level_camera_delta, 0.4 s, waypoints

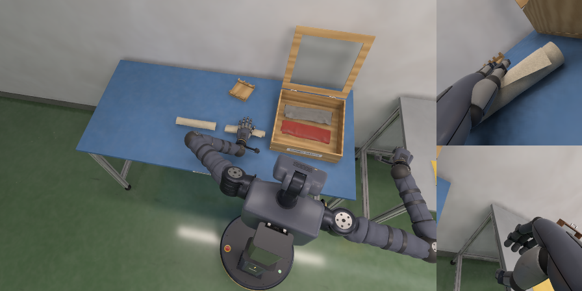R 828 1260 584, 20 94 28, 55 -34 76, 38, tips 15 20 124, 21 74 125, 3 73 125, -13 74 122, -28 76 109. L 129 1514 877, 12 88 46, -20 48 -86, 30, tips 56 -104 75, 27 -144 97, 4 -153 102, -18 -145 97, -40 -122 85. Base. Camera 2341, -3 88 47, 100 4 0

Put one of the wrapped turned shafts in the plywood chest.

R500500500500499500501t500500500i500500500m500499500l500500500 L496504483501500501501t502501501i500501500m500500500r500501501l500501501 B500500500
